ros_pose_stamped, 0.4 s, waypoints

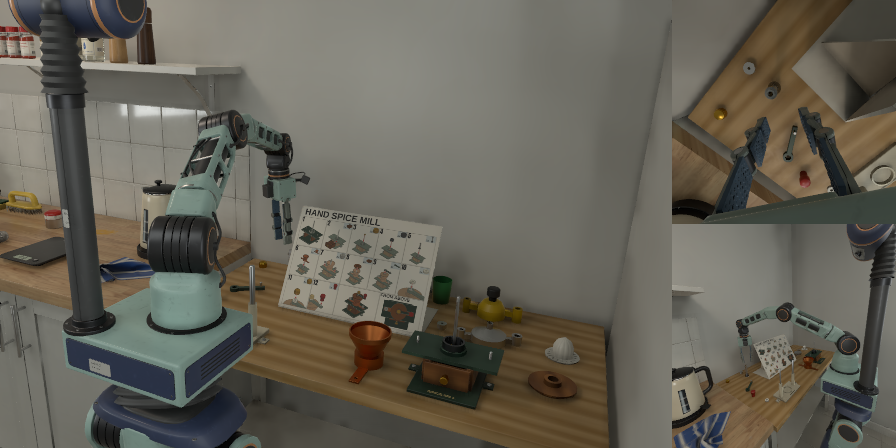R 680 163 162, 4 -5 -100, -51 -86 2, 46. Base. Camera -745 -656 706, 87 39 -29, 42 -91 3
pose: {position: {x: 0.6797, y: 0.1627, z: 0.1625}, orientation: {x: 0.963, y: -0.267, z: 0.025, w: 0.018}}
gripper: {position: 0.0461}
base: {forward: 0.0000, left: 0.0000, turn_left: 0.000}

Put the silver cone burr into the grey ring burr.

pose: {position: {x: 0.7175, y: 0.1534, z: 0.1373}, orientation: {x: 0.979, y: -0.203, z: 0.032, w: 0.002}}
